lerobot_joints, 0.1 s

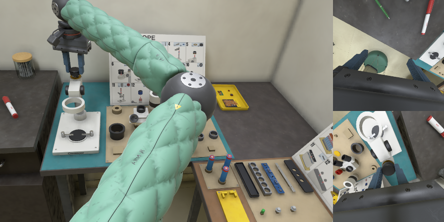R joints 97 24 -87 75 95 -96 -126, 924 -55 222, 1 1 -100, 3 100 1, 34. L joints 90 53 -71 117 -82 107 -85, 671 239 255, 0 0 -100, 50 -87 0, 110. Torso joints 563. Camera 117 -381 680, 81 0 -59, 7 -99 10
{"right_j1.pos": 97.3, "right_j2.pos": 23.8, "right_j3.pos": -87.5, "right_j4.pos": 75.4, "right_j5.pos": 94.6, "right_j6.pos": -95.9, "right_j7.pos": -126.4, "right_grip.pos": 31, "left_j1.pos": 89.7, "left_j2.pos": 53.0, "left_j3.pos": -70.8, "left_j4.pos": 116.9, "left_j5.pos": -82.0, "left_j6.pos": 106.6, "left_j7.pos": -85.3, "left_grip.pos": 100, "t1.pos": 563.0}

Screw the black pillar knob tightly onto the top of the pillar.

{"right_j1.pos": 97.1, "right_j2.pos": 23.9, "right_j3.pos": -87.5, "right_j4.pos": 75.5, "right_j5.pos": 94.5, "right_j6.pos": -95.7, "right_j7.pos": -126.4, "right_grip.pos": 22, "left_j1.pos": 89.7, "left_j2.pos": 53.0, "left_j3.pos": -70.8, "left_j4.pos": 116.9, "left_j5.pos": -82.0, "left_j6.pos": 106.6, "left_j7.pos": -85.3, "left_grip.pos": 100, "t1.pos": 563.1}
